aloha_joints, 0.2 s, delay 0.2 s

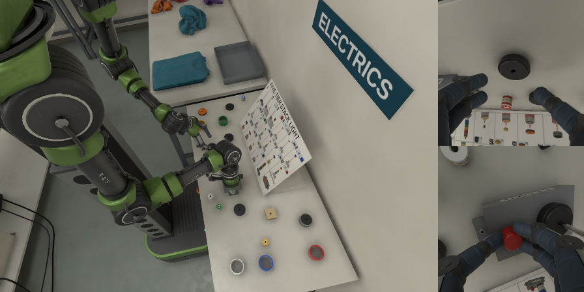R joints -23 -13 98 -20 -95 -61, 347 -108 54, 3 29 -96, 9 95 30, 12, tips 0 -16 144, 12 11 146, -12 14 146. L joints -55 -33 106 -45 -81 -30, 282 126 61, 44 -21 -87, 30 95 -8, 55, tips 0 36 146, 12 -35 146, -12 -35 146. Torso joints 740. Base. Camera 301 -519 947, 3 56 -83, 98 -18 -9
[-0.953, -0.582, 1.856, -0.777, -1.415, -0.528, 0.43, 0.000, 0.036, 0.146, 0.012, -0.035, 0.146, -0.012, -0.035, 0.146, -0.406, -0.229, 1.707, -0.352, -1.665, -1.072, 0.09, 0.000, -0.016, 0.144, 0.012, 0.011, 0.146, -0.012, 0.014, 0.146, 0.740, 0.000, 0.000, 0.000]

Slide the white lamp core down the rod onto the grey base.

[-0.953, -0.582, 1.855, -0.777, -1.416, -0.528, 0.44, 0.000, 0.036, 0.146, 0.012, -0.035, 0.146, -0.012, -0.035, 0.146, -0.408, -0.222, 1.703, -0.070, -1.877, -0.170, 0.00, 0.000, -0.004, 0.139, 0.012, 0.001, 0.142, -0.012, 0.001, 0.141, 0.740, 0.000, 0.000, 0.000]
